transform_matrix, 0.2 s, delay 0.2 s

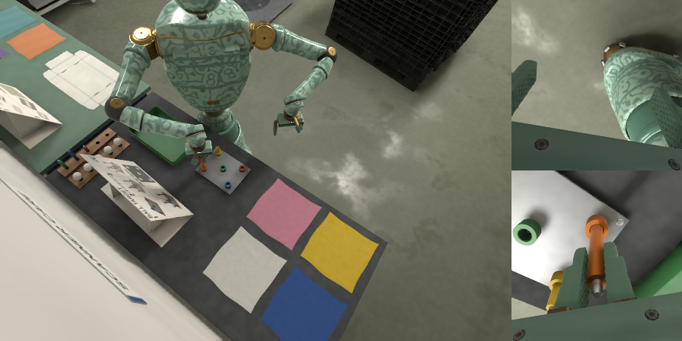R 430 -86 107, -2 -1 -100, 1 -100 1, 15. L 322 340 100, 0 0 -100, 0 -100 0, 110. Base. Camera 1107 8 1227, -46 11 -88, 16 99 4
right matrix: 1.000 0.011 -0.018 0.430 0.011 -1.000 -0.006 -0.086 -0.018 0.006 -1.000 0.107; gripper: 0.015
left matrix: 1.000 0.000 -0.001 0.322 0.000 -1.000 0.001 0.340 -0.001 -0.001 -1.000 0.100; gripper: 0.110
base: 0.000 0.000 0.000

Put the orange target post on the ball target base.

right matrix: 1.000 0.011 -0.016 0.431 0.011 -1.000 -0.006 -0.086 -0.016 0.006 -1.000 0.096; gripper: 0.000
